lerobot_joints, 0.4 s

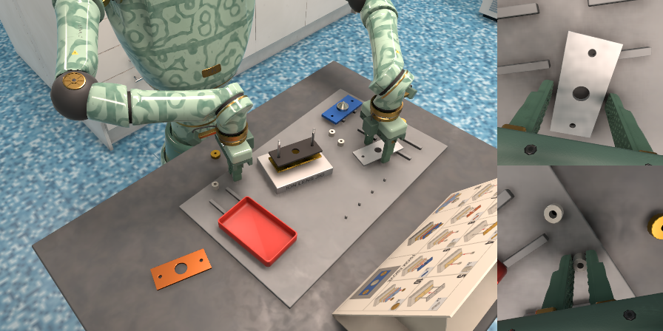R joints 80 30 -95 98 104 -95 18, 453 -115 904, 0 0 -100, -99 16 0, 15. L joints 79 25 -86 61 105 -98 -32, 584 218 904, 1 7 -100, 99 -15 0, 59. Torso joints 369. Base. Camera 1038 -434 1668, -57 35 -74, 54 84 -2
{"right_j1.pos": 80.1, "right_j2.pos": 29.6, "right_j3.pos": -94.7, "right_j4.pos": 97.5, "right_j5.pos": 103.9, "right_j6.pos": -95.4, "right_j7.pos": 17.8, "right_grip.pos": 14, "left_j1.pos": 79.0, "left_j2.pos": 25.4, "left_j3.pos": -86.2, "left_j4.pos": 61.4, "left_j5.pos": 104.9, "left_j6.pos": -98.3, "left_j7.pos": -31.6, "left_grip.pos": 54, "t1.pos": 369.5, "forward.pos": 0.0, "left.pos": 0.0, "turn_left.pos": 0.0}

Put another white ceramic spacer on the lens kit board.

{"right_j1.pos": 80.0, "right_j2.pos": 29.7, "right_j3.pos": -94.7, "right_j4.pos": 97.7, "right_j5.pos": 103.9, "right_j6.pos": -95.3, "right_j7.pos": 17.8, "right_grip.pos": 11, "left_j1.pos": 78.8, "left_j2.pos": 25.2, "left_j3.pos": -86.2, "left_j4.pos": 61.1, "left_j5.pos": 104.6, "left_j6.pos": -98.0, "left_j7.pos": -31.9, "left_grip.pos": 54, "t1.pos": 369.4, "forward.pos": 0.1, "left.pos": -0.1, "turn_left.pos": 0.0}
